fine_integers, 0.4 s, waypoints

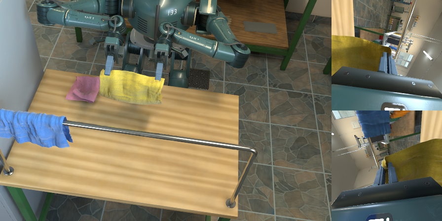R 537 -134 1176, 97 0 -26, -26 -1 -97, 10. L 534 48 1172, 96 -1 -26, 26 -1 96, 2. Base. Camera 1474 107 2210, -61 -1 -79, -11 99 7
53714,-13359,117573,-14067,13960,-10758,990,53449,4849,117187,14177,13908,10737,192,0,0,0

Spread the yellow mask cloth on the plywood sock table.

49599,-12631,117670,-15087,14974,-9899,578,49409,5598,117248,15176,14906,9861,47,-2,7,1
